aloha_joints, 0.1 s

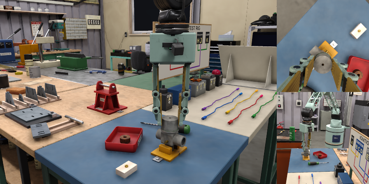R joints 32 51 78 0 51 -68, 814 -491 118, 0 0 -100, -59 81 0, 47. Torso joints 163. Camera 272 -836 359, 73 63 -25, 65 -76 -1
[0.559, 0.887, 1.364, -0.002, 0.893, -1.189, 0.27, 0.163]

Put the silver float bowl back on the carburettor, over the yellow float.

[0.559, 0.886, 1.364, -0.002, 0.893, -1.189, 0.35, 0.163]
